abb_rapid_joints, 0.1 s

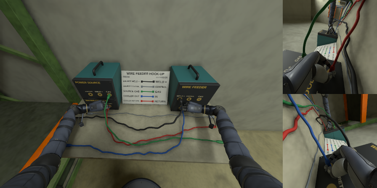R joints 26 33 -1 60 101 -78 -123, 599 -318 55, 60 37 -71, -7 91 42, 4, tips 18 34 124, 16 60 125, 7 45 62, -10 43 56, -22 41 51. L joints 26 29 -5 62 102 -72 -125, 618 267 55, 64 -40 -66, 12 90 -43, 3, tips 19 -34 124, 16 -60 125, 7 -45 63, -10 -43 56, -22 -42 51. Torso joints 718. Base. Head 0 42. Camera 127 0 637, 75 0 -67, 0 -100 0
T_ROB_R: MoveAbsJ [25.6,32.6,-1.4,60.3,101.2,-77.5,-123.2], vmax, fine, tool0;
T_ROB_R: g_MoveTo 3.5;
T_ROB_R: Set_thumb [18.3,33.8,123.5];
T_ROB_R: Set_index [15.9,59.6,125.2];
T_ROB_R: Set_middle [6.7,44.9,62.2];
T_ROB_R: Set_ring [-10.0,42.8,55.5];
T_ROB_R: Set_little [-21.9,41.4,50.7];
T_ROB_L: MoveAbsJ [26.3,29.0,-5.4,62.2,101.9,-72.3,-125.3], vmax, fine, tool0;
T_ROB_L: g_MoveTo 3.4;
T_ROB_L: Set_thumb [19.0,-33.9,123.8];
T_ROB_L: Set_index [15.6,-59.6,125.1];
T_ROB_L: Set_middle [6.9,-44.9,63.1];
T_ROB_L: Set_ring [-10.3,-42.7,55.8];
T_ROB_L: Set_little [-21.8,-41.7,51.3];
Set_torso [718.1];
Set_base [0.0,0.0,0.0];
Set_head [0.0,42.0];

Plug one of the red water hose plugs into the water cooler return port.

T_ROB_R: MoveAbsJ [28.9,31.8,-2.3,55.4,100.6,-77.9,-125.4], vmax, fine, tool0;
T_ROB_R: g_MoveTo 0.0;
T_ROB_R: Set_thumb [18.3,62.8,110.7];
T_ROB_R: Set_index [21.5,30.4,110.7];
T_ROB_R: Set_middle [6.6,45.0,62.8];
T_ROB_R: Set_ring [-10.0,42.9,55.8];
T_ROB_R: Set_little [-21.4,41.1,51.2];
T_ROB_L: MoveAbsJ [29.3,28.0,-6.1,57.5,101.5,-72.4,-127.5], vmax, fine, tool0;
T_ROB_L: g_MoveTo 0.0;
T_ROB_L: Set_thumb [18.9,-64.4,110.1];
T_ROB_L: Set_index [22.1,-29.5,110.2];
T_ROB_L: Set_middle [6.9,-45.0,63.1];
T_ROB_L: Set_ring [-10.6,-42.6,55.7];
T_ROB_L: Set_little [-21.4,-41.7,51.3];
